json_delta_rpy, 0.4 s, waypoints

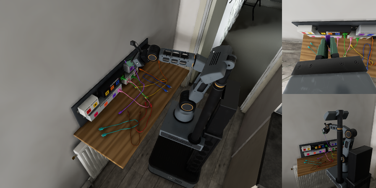R 465 55 1339, 80 5 -60, 5 -100 -1, 11. Base. Camera 35 859 2099, 26 -59 -76, -92 -40 0

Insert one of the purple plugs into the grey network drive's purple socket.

{"arm": {"position": {"x": -1.8, "y": -106.2, "z": -100.6}, "rotation": {"roll": -1.0, "pitch": 15.7, "yaw": -7.1}, "grip": 0.00}, "base": {"forward": -0.1, "left": 0.0, "turn_left": 0.0}}
